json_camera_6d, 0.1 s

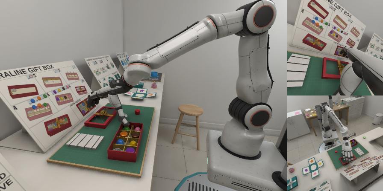R -171 103 651, -14 94 31, -81 -29 51, 136, tips 21 -53 149, 30 184 147, 5 185 148, -18 186 143, -44 180 115. Base. Camera 358, 3 -94 -33
{"arm": {"position": [-0.171, 0.103, 0.651], "rotation": [-0.565, 0.175, -0.806, -0.812, -0.290, 0.506], "gripper": 0.136, "thumb": [0.021, -0.053, 0.149], "index": [0.030, 0.184, 0.147], "middle": [0.005, 0.185, 0.148], "ring": [-0.018, 0.186, 0.143], "little": [-0.044, 0.180, 0.115]}, "base": [0.000, 0.000, 0.000]}

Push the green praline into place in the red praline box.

{"arm": {"position": [-0.172, 0.101, 0.651], "rotation": [-0.565, 0.175, -0.806, -0.812, -0.292, 0.506], "gripper": 0.136, "thumb": [0.021, -0.053, 0.149], "index": [0.030, 0.184, 0.147], "middle": [0.005, 0.185, 0.148], "ring": [-0.018, 0.186, 0.143], "little": [-0.044, 0.180, 0.115]}, "base": [0.000, 0.000, 0.000]}
